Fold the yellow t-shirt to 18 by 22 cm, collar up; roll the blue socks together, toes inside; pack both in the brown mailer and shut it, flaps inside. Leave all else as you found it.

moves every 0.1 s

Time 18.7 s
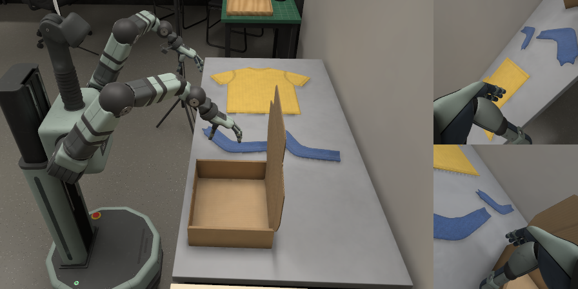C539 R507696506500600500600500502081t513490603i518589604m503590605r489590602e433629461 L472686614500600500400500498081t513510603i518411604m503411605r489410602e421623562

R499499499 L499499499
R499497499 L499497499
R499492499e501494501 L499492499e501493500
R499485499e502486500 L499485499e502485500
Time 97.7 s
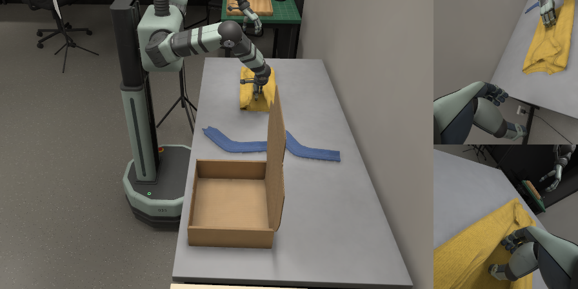C539 R548726627500600500505500600040t513512604i518565605m503565605r489566602e512628569 L549692742500600501416500554060t513497605i517424605m504425606r489424602e475602742

R499501513
R499501515
R499501516
R500501517t499501501m501501501
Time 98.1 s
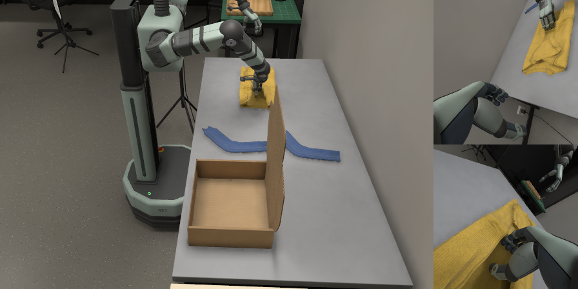C539 R548726632500600500505500600039t513513604i518565605m503565605r489566602e513629573 L549692742500600501416500554060t513497605i517424605m504425606r489424602e475602742

R500501519
R499501520t500500501
R499501520m500502501
R500501520
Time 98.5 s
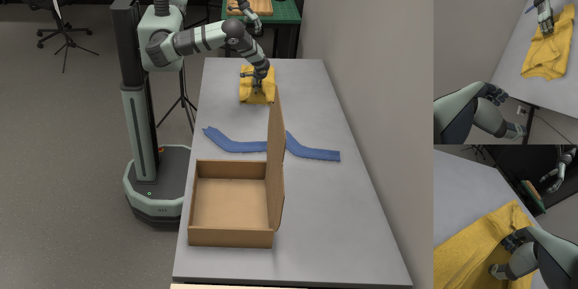C539 R549726642500600500505500600040t512512605i518565605m504565605r489566602e515630579 L549692742500600501416500554060t513497605i517424605m504425606r489424602e475602742

R500501520i500501501
R499501521t500502500
R499501522m499503501
R499501521m499503500
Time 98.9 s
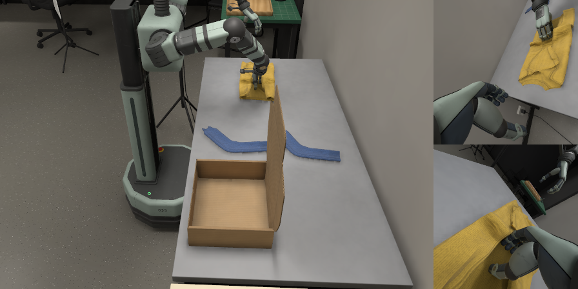C539 R549726651500600500505500600040t512513605i518565606m504565606r489566602e516631585 L549692742500600501416500554060t513497605i517424605m504425606r489424602e475602742

R500501520
R500501520t500501499
R499501520i499501499
R499501519
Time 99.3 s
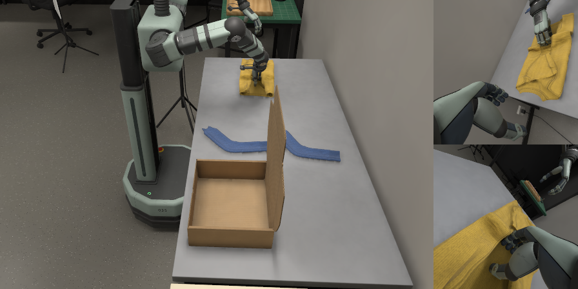C539 R550726660500600500505500600040t512514604i517565605m503566605r489566602e517633591 L549692742500600501416500554060t513497605i517424605m504425606r489424602e475602742

R499501518
R500501516i500501500
R499501515t501500500
R499501514i501501500
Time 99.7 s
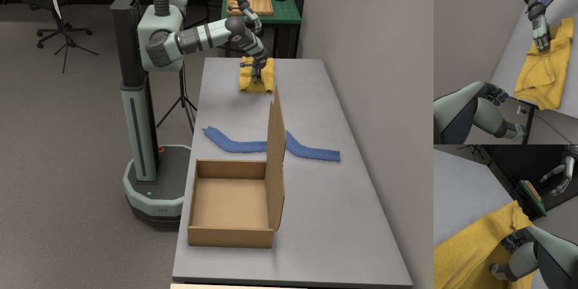C539 R550726667500600500505500600040t513513604i517566605m503566605r489566602e517635597 L549692742500600501416500554060t513497605i517424605m504425606r489424602e475602742

R499501512m500501500
R499501510m500501501
R499501508t500500501
R498501505m501501501
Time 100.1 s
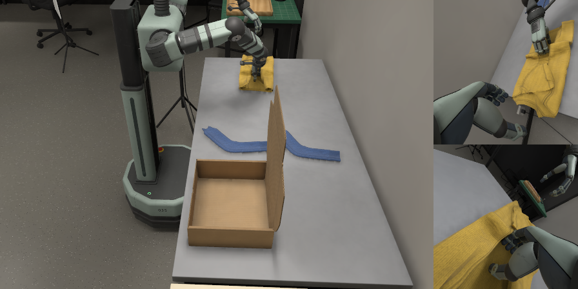C539 R551726671500600500505500600041t513513604i518566605m503565605r489566602e517636600 L549692742500600501416500554060t513497605i517424605m504425606r489424602e475602742

R498501502i500500501
Rt500501500
hold
Rt500502500
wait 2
Ri500500499m499502500
R499496500
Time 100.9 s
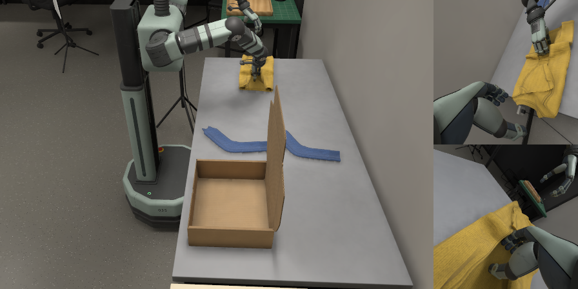C539 R550726672500600500505500600040t513513605i518566606m504565605r489566602e517636601 L549692742500600501416500554060t513497605i517424605m504425606r489424602e475602742

R500485500499499500500t499501499
R503477500m500501500
R506476501500499500500t500499500m500499500
R511480504
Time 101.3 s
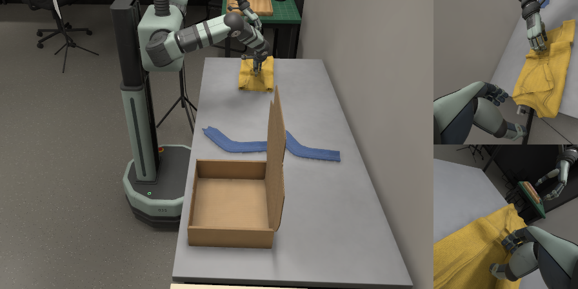C539 R552718672500600499504501600040t512514604i518566605m503567605r489566602e515632601 L549692742500600500416500554060t513497605i517424605m504425606r489424602e475602742

R516486508
R515491508
hold
hold
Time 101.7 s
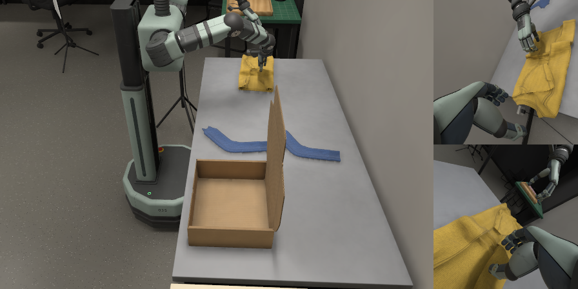C539 R558714675500600499504501600041t513513605i518566605m503566605r489566602e515633604 L549692742500600501416500554060t513497605i517424605m504425606r489424602e475602742

R499499498
hold
hold
B500503500
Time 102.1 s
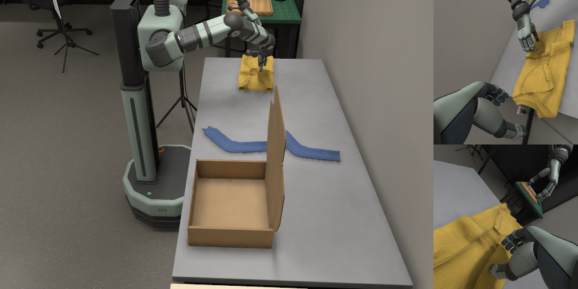C539 R558714675500600500504500600041t513513605i518566605m503566605r489566602e515633604 L549692742500600501416500554060t513497605i517424605m504425606r489424602e475602742

B499513500
B497526500
R498500503 B496538500
B495546500
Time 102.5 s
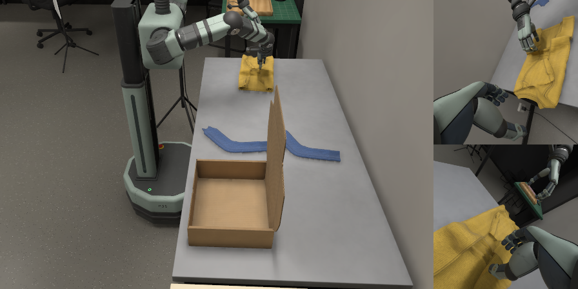C539 R557714684500600500504500600041t513513605i518566605m503566605r489566602e515633614 L548691751500600501416499554060t513497605i517424605m504425606r489424602e474602752

B495549500
B495546500
B496539500
B497528500
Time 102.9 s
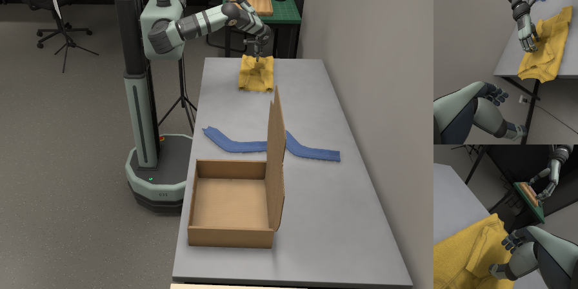C539 R556714706500600499504501600041t513513605i518566605m503566605r489566602e513633634 L547692772500600500416500554060t513497605i517424605m504425606r489424602e473602772

B499514500
hold
hold
hold
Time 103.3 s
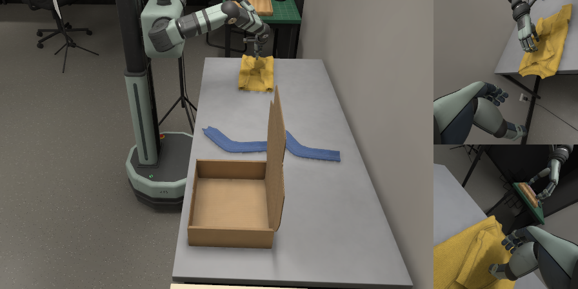C539 R556714708500600500504500600041t513513605i518566605m503566605r489566602e513633637 L547691774500600501416500554060t513497605i517424605m504425606r489424602e473601775

hold
hold
hold
hold
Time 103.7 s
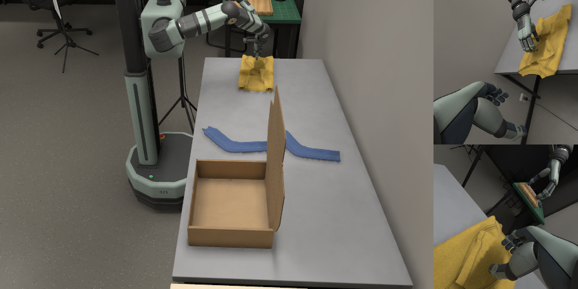C539 R556714709500600499504501600041t513513605i518566605m503566605r489566602e513633638 L547692776500600500416500554060t513497605i517424605m504425606r489424602e473602776

hold
hold
hold
R500505497
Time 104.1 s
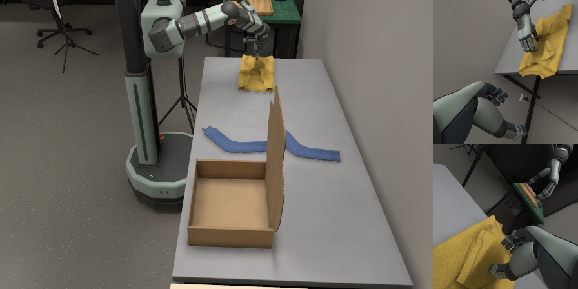C539 R556714708500600500504500600041t513513605i518566605m503566605r489566602e513633638 L547692775500600501416500554060t513497605i517424605m504425606r489424602e473602776

R501513492
R502517492501501500500
R500517496
R499514498
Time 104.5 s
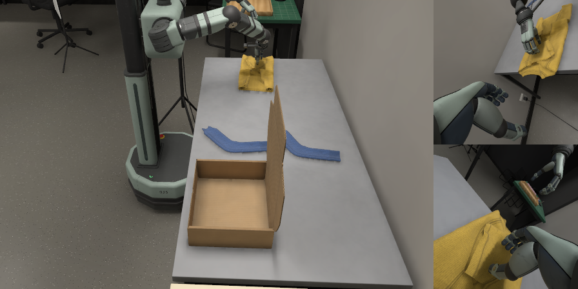C539 R557721706500600500505500600041t513513605i518566605m503566605r489566602e514637637 L547692775500600501416500554060t513497605i517424605m504425606r489424602e473602776

R498510499
R499506500
R499504499
R499502499
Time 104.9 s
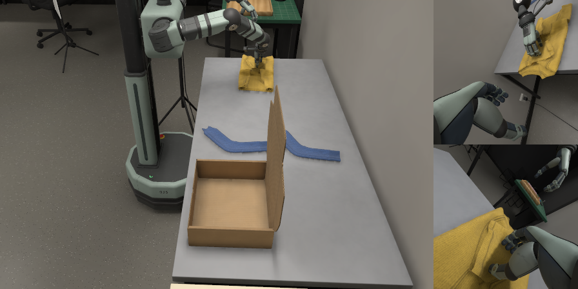C539 R557724706500600500505500600041t513513605i518566605m503566605r489566602e515640637 L547692775500600501416500554060t513497605i517424605m504425606r489424602e473602776

R499501499
hold
hold
R499501500
R499501502i500500501m501500500
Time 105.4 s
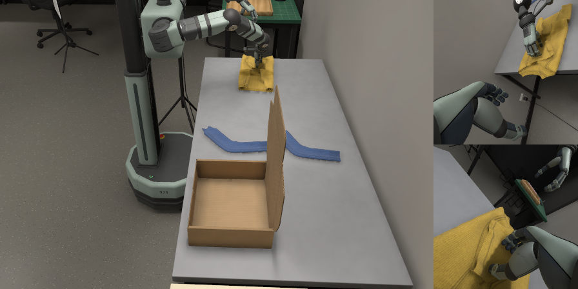C539 R557725706500600500505500600040t513513605i518566605m503566605r489566602e515640637 L547692775500600501416500554060t513497605i517424605m504425606r489424602e473602776

R499500504
R499500506
R500500508t500501499
R500501510
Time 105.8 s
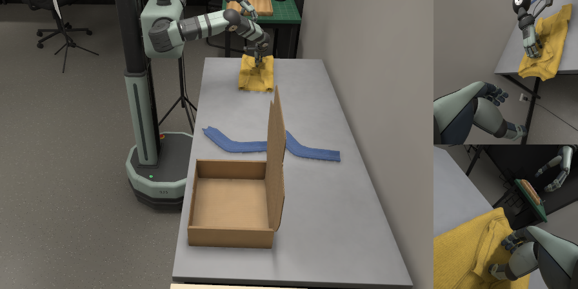C539 R557725709500600500505500600040t513513605i518565606m504565605r489566602e515641640 L547692775500600501416500554060t513497605i517424605m504425606r489424602e473602776

R499501510
R499500510m499501500
R499500511
R500500511i500502499
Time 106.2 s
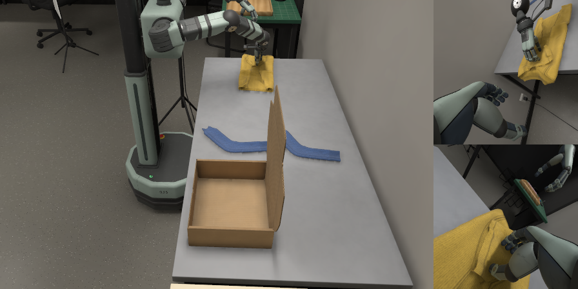C539 R557725714500600500505500600039t513513604i518565606m503565605r489566602e514644643 L547692775500600501416500554060t513497605i517424605m504425606r489424602e473602776

R500500511t500501501
R499500510m500501501
R499500509
R499500508
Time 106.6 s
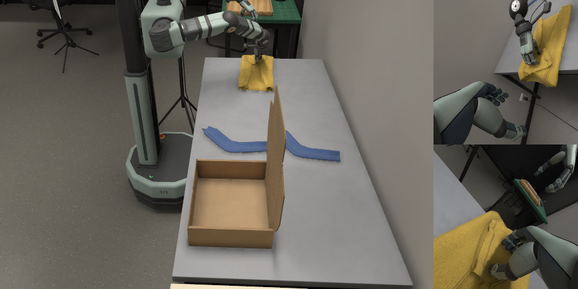C539 R558725718500600500505500600040t513513605i518566605m503565605r489566602e513646647 L547692775500600501416500554060t513497605i517424605m504425606r489424602e473602776

R499501507
R499501505i500501501
R499500503
Ri500500501
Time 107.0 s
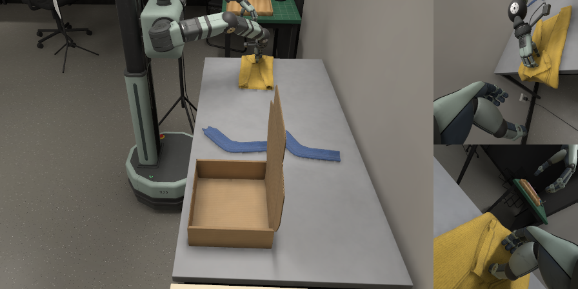C539 R558725721500600500505500600040t513513605i518566605m503565605r489566602e513648650 L547692775500600501416500554060t513497605i517424605m504425606r489424602e473602776

hold
Rm501502500
hold
Rt500500499
hold
Rm500501500
Ri500501499
Rm499501500
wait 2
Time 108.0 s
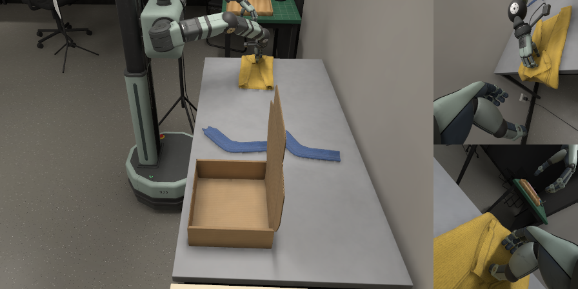C539 R558725721500600500505500600041t513513604i518566605m503566605r489566602e512648650 L547692775500600501416500554060t513497605i517424605m504425606r489424602e473602776

Rt500500501
R499499499t500497501i500504501m500505501r500503500 L499501499499500499500t500503500i500496500m500496500r500496500
R499495499t500494501i500506501m500507501r500505500 L499504499498501497500t500507500i500493500m500493500r500493500
R499492498500501500500i500506500m500507500 L499507499497502495500t500510500i500490500m500490500r500490500
R498491498m500505500 L499509498496502494500t500511498i500492499m500489499r500490500
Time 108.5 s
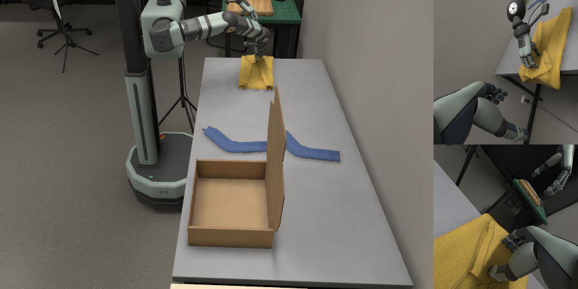C539 R558724721500600500505500600049t513509605i518570606m503571606r489569602e512646649 L547693775503600498417503555070t513502605i518419606m504420606r489419603e472604778

R498490497500502500500t500499500i500500499m500500499 L499510497495502493500i500494499e504513511
R499489496t500503500i500498500m500498500r500498500 L499510498494503493500t500503499i500497499e506514510
R499489496500502499500t501511499i500493500m500496499r500496500 L499511498494503493500m500498500
R498489496t500500499i500499500m500498500r500501500 L499512498494503492500r500499500
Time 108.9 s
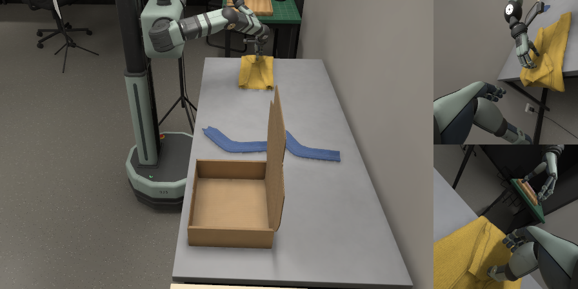C539 R558719720500600500508500600048t513510605i518570605m503571605r489569602e512642648 L548698774514598489420518558081t513510603i518411604m503411605r489411602e473610783

R498488495500502500500i500501500r500502500 L499512497494503491500
R498488494 L499513496493503491500
R498488492500502500500 L500513496493504490500
R498488492500503500500 L500513496493504490500
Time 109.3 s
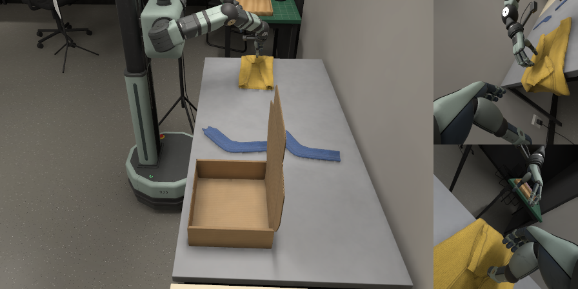C539 R557714718500600500511500599050t512508604i518570605m503570605r489571602e512637645 L549704773526594478427534559081t513510603i518411604m503410605r489410602e471620791

R498488490500505500500 L500514496492504491500
R496487486500507500500 L500513495492504492500
R496486480500509500500 L500514494492505492500
R495486472500511500500 L500514494492505492500
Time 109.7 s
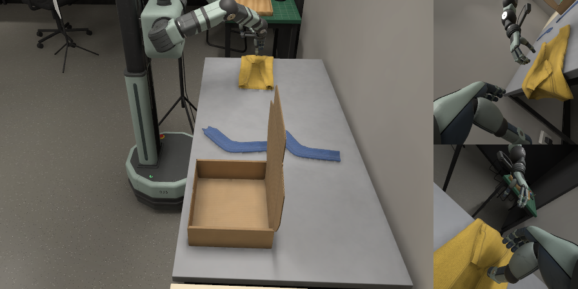C539 R556709712501600500521500598050t512508604i518570605m503570605r489571602e511629639 L550711770536587465437550559081t513510603i518411604m503410605r489410602e470635798

R495487467500511500500 L500513494493505493500
R495487466500509500500 L500511494494504494500
R495489466500508501500 L500510495494504494500
R495490466500508501500e494486473 L499509496494504494500
